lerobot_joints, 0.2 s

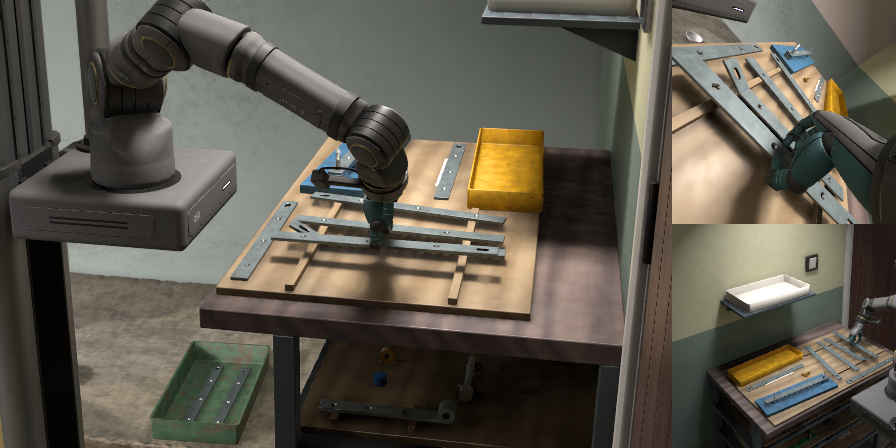R joints 56 58 43 72 -2 76 -114, 480 -150 44, 0 0 -100, 0 100 0, 8, tips 15 22 91, 15 54 92, 4 31 60. Torso joints 542. Base. Camera 714 -1591 622, -19 92 -35, 98 20 0
{"j1.pos": 56.0, "j2.pos": 57.8, "j3.pos": 42.6, "j4.pos": 72.1, "j5.pos": -2.0, "j6.pos": 75.9, "j7.pos": -113.7, "grip.pos": 10, "thumb_x.pos": 14.8, "thumb_y.pos": 21.9, "thumb_z.pos": 91.3, "index_x.pos": 14.6, "index_y.pos": 54.2, "index_z.pos": 91.9, "middle_x.pos": 4.3, "middle_y.pos": 30.5, "middle_z.pos": 59.8, "t1.pos": 542.3, "forward.pos": 0.0, "left.pos": 0.0, "turn_left.pos": 0.0}

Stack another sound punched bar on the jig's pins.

{"j1.pos": 56.1, "j2.pos": 57.1, "j3.pos": 42.9, "j4.pos": 72.2, "j5.pos": -1.8, "j6.pos": 76.4, "j7.pos": -113.4, "grip.pos": 0, "thumb_x.pos": 15.2, "thumb_y.pos": 32.6, "thumb_z.pos": 86.2, "index_x.pos": 16.8, "index_y.pos": 42.4, "index_z.pos": 86.0, "middle_x.pos": 4.3, "middle_y.pos": 31.1, "middle_z.pos": 59.6, "t1.pos": 542.5, "forward.pos": -0.1, "left.pos": -0.1, "turn_left.pos": 0.0}
